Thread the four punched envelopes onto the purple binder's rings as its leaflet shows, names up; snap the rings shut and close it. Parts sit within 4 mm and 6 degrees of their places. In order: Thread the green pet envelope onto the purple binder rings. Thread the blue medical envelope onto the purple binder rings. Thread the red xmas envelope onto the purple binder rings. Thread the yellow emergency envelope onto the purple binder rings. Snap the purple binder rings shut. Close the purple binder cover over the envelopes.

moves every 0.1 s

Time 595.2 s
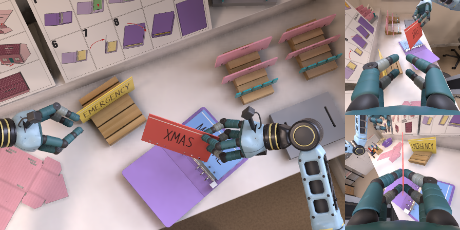C575 R524783308409541503524548584000t519496630i519507630m481507630r481495630e586772231 L445766313580555522527499404013t519514631i519485631m481485631r481515631e399773234

R526530493481515509500 L484532517500488501500
R526531493481515509500 L485534517500488501500
R525530493481515509500 L487534516500488502500
R524530494480515509500 L489534515500488502500
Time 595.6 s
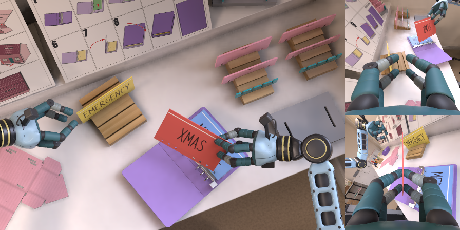C575 R531793306406533511531567567000t519496630i519507630m481507630r481495630e588775224 L440777319576556532539499408013t519514631i519485631m481485631r481515631e400776231

R522530495481515509500 L492533515500488502500
R520530497481515509500 L494532515500488501500
R518530497481515509500 L496530514500489501500
R515530498481515509500t500524484r500529480 L498527512500490501500
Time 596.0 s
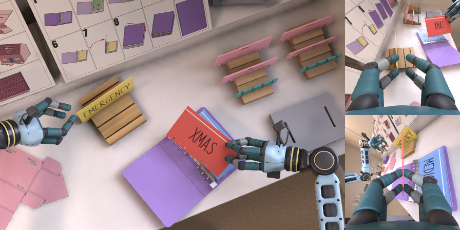C575 R538802305406526519533582547000t519496630i519507630m481507630r481495630e587778219 L437787324571557541550499413013t519514631i519485631m481485631r481515631e402778229

R512528498483514508500 L500522510500492501500
R509523497487511506500 L500518507500493501500
R506516497491508504500 L501513505
hold
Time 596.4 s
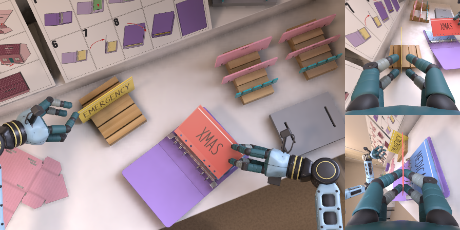C575 R541809305407523528531591529000t519496630i519507630m481507630r481495630e586780215 L437793328568558546556499417013t519514631i519485631m481485631r481515631e404779228

hold
L500501499501499500500
L500500499
hold
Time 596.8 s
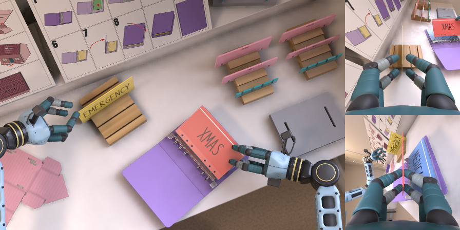C575 R542810305407523529531591526000t519496630i519507630m481507630r481495630e586780215 L437795328567557547558500418013t519514631i519485631m481485631r481515631e405780227

Ri500465474m500467477r500528481
hold
hold
R500499500
R499499500
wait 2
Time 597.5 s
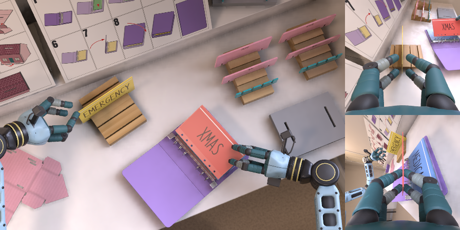C575 R541810305407523529531591526000t519496630i519507630m481507630r481495630e586780215 L437795328567557547558500418013t519514631i519485631m481485631r481515631e405780227

hold
R501504499 L505507503499500500500
R502509500 L510516506
R502511500501500499500 L514523509
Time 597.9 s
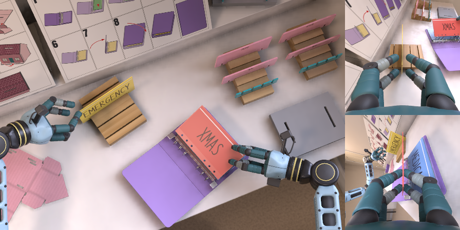C575 R542812305407523529531591526000t519496630i519507630m481507630r481495630e586780215 L438797329567558547558499418013t519514631i519485631m481485631r481515631e406780228

R502510500 L516526510
R501507499502500498500 L516525510
R500506498502500497500 L514523508
R499504498503500497500 L510516505
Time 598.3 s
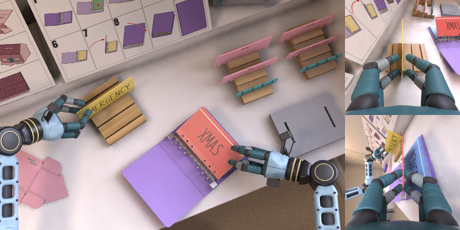C575 R542815305408525529533590528000t519496630i519507630m481507630r481495630e585780216 L443805332567558546557499418013t519514631i519485631m481485631r481515631e409781230

R499502498503500497500
R499501498503500497500
R499501498503500497500
R499501498503500496500
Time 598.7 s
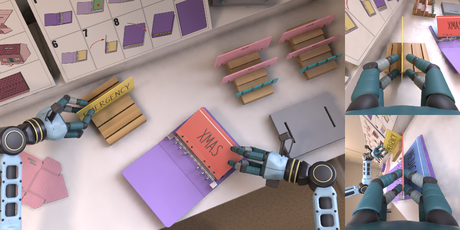C575 R541815305408527530536588531000t519496630i519507630m481507630r481495630e585780215 L444807333567558547558499418013t519514631i519485631m481485631r481515631e410782231

Rt500525483i500465473m500468477r500528482
hold
R500499499501500499500
hold
hold
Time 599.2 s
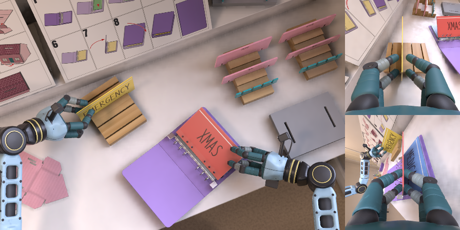C575 R541816305409528531538587532000t519496630i519507630m481506630r481495630e586780214 L444807333567558547558499418013t519514631i519485631m481485631r481515631e410782231

hold
Rt500513493i500480489m500482491r500515493 Lt500494499i500504500m500504500r500496500
Rt500499500i500499500m500501500r500500499
Rt500498500i500502500m500502500r500498500 Li500504500m500504500
Rt500496500i500504500m500504500r500496500 Lt500496500i500504500m500504500r500496500
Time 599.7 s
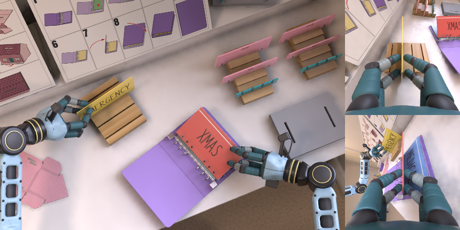C575 R541815305409528531538587532000t519494631i519508631m481508631r481493631e586780214 L444807333567558547558499418005t519509631i519488631m481488631r481512631e410782231

Rt500493500i500507500m500506500r500493500 Lt500496500i500504500m500504500r500496500
Rt500492500i500507500m500507500r500493500 Li500504500m500504500
Rt500494500i500505500m500504500 Lt500501500i500502500m500505500r500496500
Ri500502500 Li500499500m500499500r500496500
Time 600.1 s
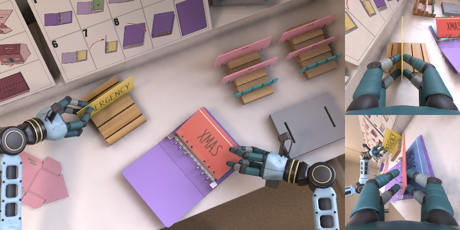C575 R541815305409528531538587532013t519486631i519515631m481515631r481486631e586780214 L444807333567558547558499418000t519507631i519491631m481491631r481508631e410782231

Lt500496498i500506497m500506497r500495498
Lt500486493i500520489m500519489r500483490
Lt500478488i500532480m500532479r500471480
Lt500477486i500534476m500534475r500468476
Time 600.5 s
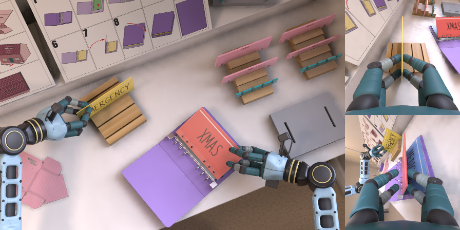C575 R541815305409528531538587532015t519485630i519516631m481515631r481485631e586780214 L444807333567558547558499418000t519505630i519493630m481493630r481505630e410782231

R505497497 L500496499m500533476r500469477
R515494493 L500489499m500533477
R524486490502498499500 L500483499
R529478489504496498500 L500479499
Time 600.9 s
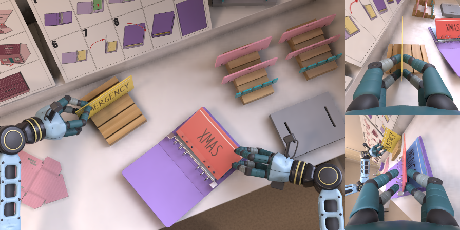C575 R546813303409529530538586533015t519485630i519516631m481515631r481485631e587780213 L444804333567558547558499418000t519505630i519493630m481493630r481505630e410781231

R525470490508492496500 L501477498500501499500
R516463494512488494500i500499500 L503473496500504499500
R504458498516485493500 L504470494500506499500
R494456501518484492500 L505468492500507499500
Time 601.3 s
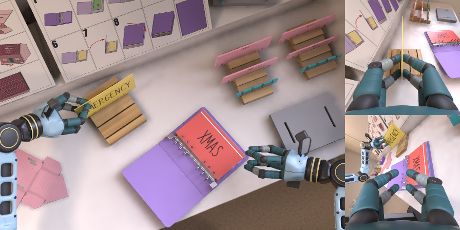C575 R551802302408531523539579548014t519485630i519515631m481515631r481485631e593777213 L445796332569557544555499416000t519505630i519493630m481493630r481505630e408780232

R486454503518483492500e508487518 L506468490500509499500
R479453505518483492500 L509470486500510499500
R472452507518483492500 L512472483500512499500
R467450509519483492500 L514473481500513499500
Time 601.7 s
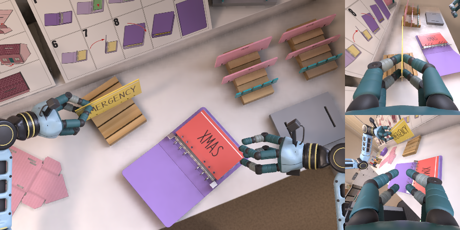C575 R544788303408536513535564569014t519485630i519515631m481515631r481485631e594773219 L448787328573557537546499411000t519505630i519493630m481493630r481505630e406778234

R462448510519483492500 L515474480500514499500
R458445510519483492500 L516475478501514499500
R457444509519484492500 L516476477501514499500
R457444509519484492500 L516476477501514499500
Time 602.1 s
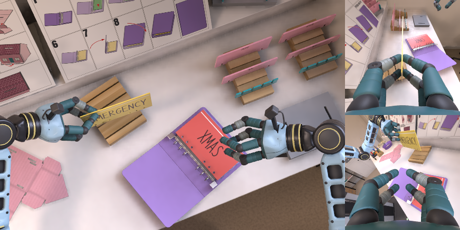C575 R531772307409542504525546585014t519485630i519515631m481515631r481485631e592769229 L453779321578556526533499405000t519505630i519493630m481493630r481505630e405777236

R459446508519484492500 L516477477500513499500
R460450507519484492500 L516477478500513498500
R462457506519484492500 L516479478500512499500
R464465504519485492500 L517479478500513499500
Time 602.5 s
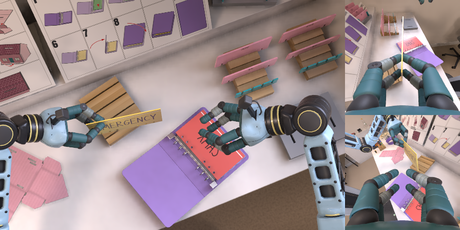C575 R519757309413550498513526596014t519485630i519515631m481515631r481485631e587762241 L458772315582555516520499402000t519505630i519493630m481493630r481505630e404776237

R465474503519485491500 L515481480500512499500
R467483502518485491500 L513484483500510499500
R472490502516487492500 L510487486500507499500
R478495501513489494500 L508489488500506499500
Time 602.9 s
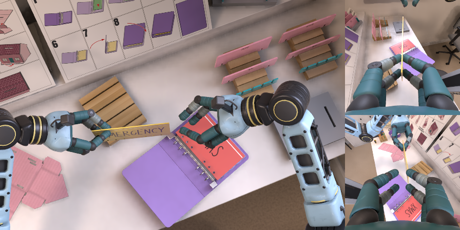C575 R509752310419558495499507600014t519485630i519515631m481515631r481485631e581756249 L462768310583555508510499400000t519505630i519493630m481493630r481505630e404775239

R485497500510493496500 L507492491500505499500
L505495494
L503497496
hold
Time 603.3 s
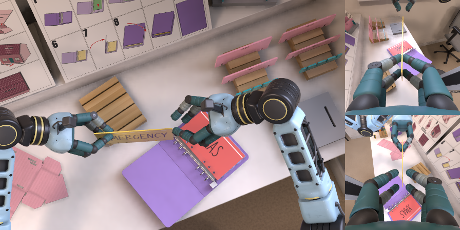C575 R506752310421561495494500600014t519485630i519515631m481515631r481485631e578754251 L463766308584554505506499400000t519505630i519493630m481493630r481505630e405775240

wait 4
R501500498
hold
hold
hold
R498508498499500503500
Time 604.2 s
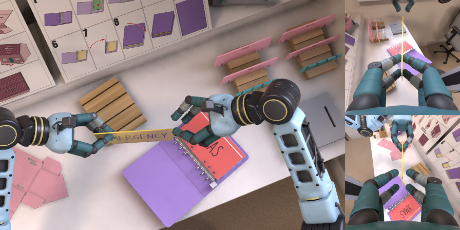C575 R506752310421561495494500600014t519485630i519515631m481515631r481485631e579754251 L463766308584554505506499400000t519505630i519493630m481493630r481505630e405775240

R496516498498500506500
R493523498498500507500
R490526498498501507500
R487526497
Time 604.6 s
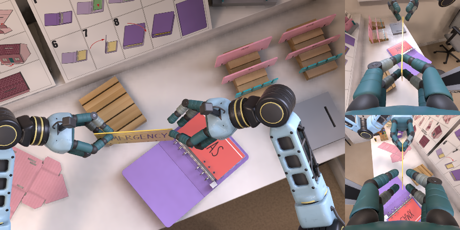C575 R504759310417555494494502600014t519485630i519515631m481515631r481485631e578758249 L463766308584554505506499400000t519505630i519493630m481493630r481505630e405775240

R485525497
R485522497500500501500
R486518498
R490513498
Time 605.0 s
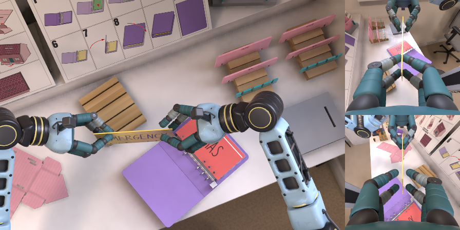C575 R499766310416554494494502600014t519485630i519515631m481515631r481485631e575762247 L463766308584554505506499400000t519505630i519493630m481493630r481505630e405775240

hold
hold
hold
hold
Rt500504500i500495500m500496500r500504500
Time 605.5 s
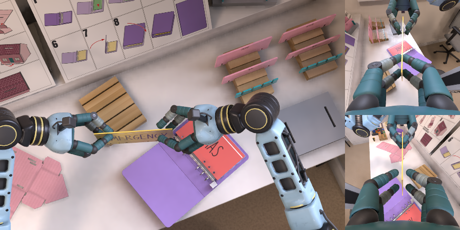C575 R498767309416554494495502600014t519485630i519515631m481515631r481485631e575763247 L463766308584554505506499400000t519505630i519493630m481493630r481505630e405775240

hold
Ri500495500m500496500
Rt500504500i500495500m500496500r500504500
Ri500495500m500496500r500504500
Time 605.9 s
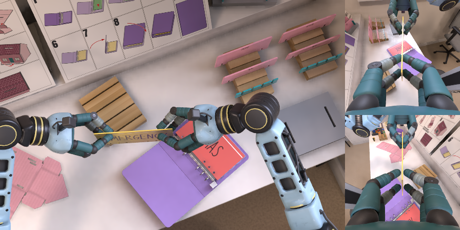C575 R498767310416554494495502600003t519490631i519509631m481510631r481490631e575763247 L463766308584554505506499400000t519505630i519493630m481493630r481505630e405775240

Rt500504500i500495500m500496500
Rt500504500i500496500m500496500r500504500
Rt500500501i500499499r500499500
Rt500507496i500485492m500487493r500513493
Rt500516490i500473482m500475484r500526484
Rt500523485i500465474m500468476r500534476
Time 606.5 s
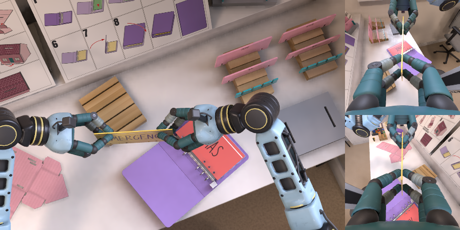C575 R498767310416554494495502600000t519492631i519506631m481506630r481492630e575763247 L463766308584554505506499400000t519505630i519493630m481493630r481505630e405775240

Rt500521487i500467476
Rm500470478
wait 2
Lt500488494i500518490m500518491r500483491
Lt499500500i500499500m500501500r500500499
Lt500502500i500498500m500498500r500502500
Lt500504500i500496500m500496500r500504500
Lt500506500i500495500m500494499r500506500
Lt500507500i500494500m500494499r500507500
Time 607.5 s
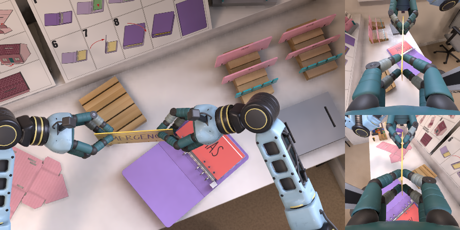C575 R498767310416554494495502600000t519493629i519505630m481505630r481493630e575763247 L463766308584554505506499400004t518509630i519489630m481489631r481509630e405775240

Lt500505501i500496501m500496501r500505501
Lm500498501
R506501499 L499498499
R515505499 L497497499
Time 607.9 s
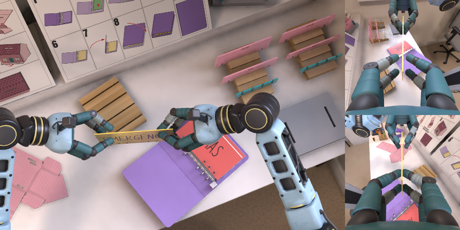C575 R498767310416554494495502600000t519493629i519505630m481505630r481493630e575763247 L463766308584554505506499400013t518514631i519485631m481485631r481514631e405775240

R525511499497502501500 L495495499
R533516499493505503500 L494494498
R536519498488509505500 L493493498
R535520498484511506500 L492493498e500498503
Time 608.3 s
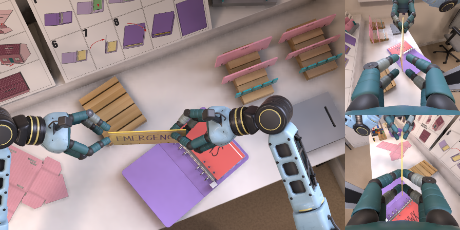C575 R507771310414551495499508600000t519493629i519505630m481505630r481493630e579765243 L461765308584554505506499400013t518514631i519485631m481485631r481514631e404774240

R532522497481513507500 L491492499
R530523497480514507500 L490491499
R528524497480514508500 L489490498
R527524496480514508500 L488489498e491493502
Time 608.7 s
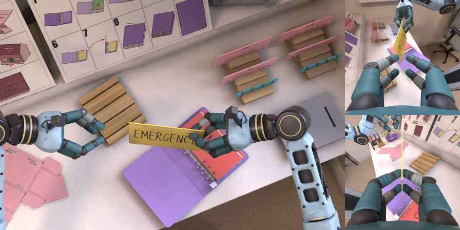C575 R516778309410544498511528595000t519493629i519505630m481505630r481493630e582769237 L458762308584554505506499400013t518514631i519485631m481485631r481514631e403773241

R526525495479514508500 L488489498e487491500
R526526494479514508500 L487489498500499500500e485489500
R525527493479514508500 L487489498501499500500e486491498
R525528493480514507500 L488489497501498499500
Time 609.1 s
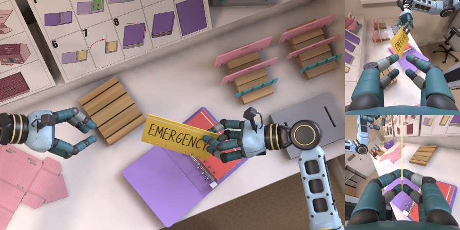C575 R523785308407537502520547586000t519493629i519505630m481505630r481493630e585772231 L454759307584554505507499400013t518514631i519485631m481485631r481514631e399771240

R525528492480514507500 L488489497502497499500
R525528492480514507500 L489490497502496499500
R524528493480514508500 L489490497503496499500
R523528494479515508500 L489490497502496498500
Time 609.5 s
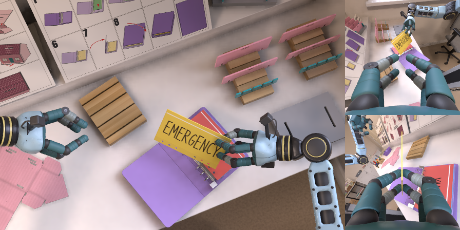C575 R532794306405530509528568567000t519493629i519505630m481505630r481493630e587775224 L450756307584553510511501401013t518514631i519485631m481485631r481514631e397770239

R521528495479515508500 L490490497502497498500
R520528496479514507500 L491492497
R517528497480514507500e502504489 L493494497501498500500
R515528497481514507500 L494495497
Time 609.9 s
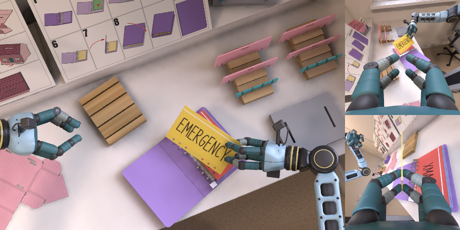C575 R538803306405525518531583546000t519493629i519505630m481505630r481493630e587777220 L447753306585552513513503401013t518514631i519485631m481485631r481514631e396770237

R511525497483513506500 L495495497501499500500
R509521497486510505500 L495495497
R506514498491507503500 L496495498
R503508499495504502500
